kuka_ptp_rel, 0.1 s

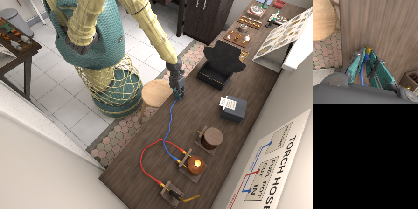R joints 145 4 5 117 -50 -18 -17, 713 -231 23, 28 -13 -95, 86 -41 31, 15. Torso joints 428. Base. Camera 805 -814 889, -20 47 -86, 93 37 -2

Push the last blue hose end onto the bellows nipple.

PTP_REL {A1 0.62, A2 0.38, A3 0.24, A4 0.13, A5 0.18, A6 -0.63, A7 -0.36}
GRIP(0.1)
